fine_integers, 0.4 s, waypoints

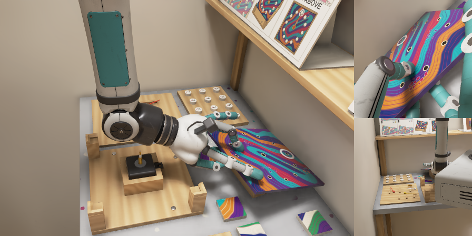R 441 -467 80, 41 -83 -37, -16 33 -93, 2, tips 0 -9 144, 94 -30 144, 5 6 145, -6 8 144, -90 -29 145. Base. Camera -55 -494 510, 76 25 -59, 35 -94 5
44092,-46746,7952,-5410,23478,-15909,202,0,-922,14438,9356,-3049,14371,542,621,14458,-569,768,14350,-9022,-2922,14485,0,0,0

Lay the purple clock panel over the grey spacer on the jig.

44087,-46681,11493,-5178,22496,-16988,738,0,1394,12700,9342,-3053,14379,-636,-1058,13011,564,-789,13111,-8980,-2916,14504,-3,-31,-1
